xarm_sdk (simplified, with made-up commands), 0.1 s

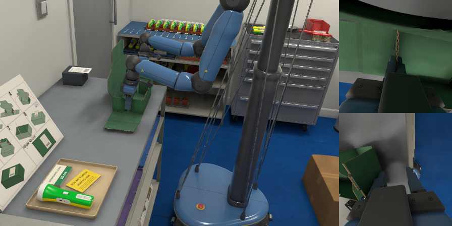R 536 -160 42, -3 30 -95, 9 -95 -31, 56. L 502 185 34, 10 1 -99, 10 -99 0, 7. Base. Camera 60 1459 744, 16 -86 -48, -97 -22 7
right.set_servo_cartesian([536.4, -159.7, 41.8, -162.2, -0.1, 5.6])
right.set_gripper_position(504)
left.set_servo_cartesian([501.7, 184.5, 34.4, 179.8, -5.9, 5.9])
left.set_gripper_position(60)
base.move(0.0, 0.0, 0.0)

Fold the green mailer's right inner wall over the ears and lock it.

right.set_servo_cartesian([535.3, -134.6, 61.3, -153.6, 0.0, 5.5])
right.set_gripper_position(506)
left.set_servo_cartesian([501.3, 184.7, 30.3, 179.9, -5.8, 5.9])
left.set_gripper_position(3)
base.move(0.2, 0.0, 0.0)
